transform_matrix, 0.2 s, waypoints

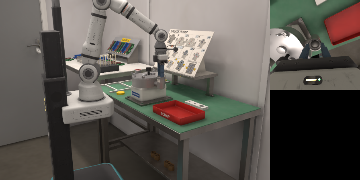R 439 -161 185, 0 0 -100, -20 -98 0, 37. Base. Camera -307 -1525 529, 38 89 -27, 92 -40 -2
matrix: 0.979 -0.203 0.005 0.439 -0.203 -0.979 0.000 -0.161 0.005 -0.001 -1.000 0.185; gripper: 0.037
base: 0.000 0.000 0.000

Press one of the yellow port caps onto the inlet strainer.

matrix: 0.979 -0.204 0.005 0.439 -0.204 -0.979 -0.001 -0.161 0.005 0.000 -1.000 0.191; gripper: 0.071
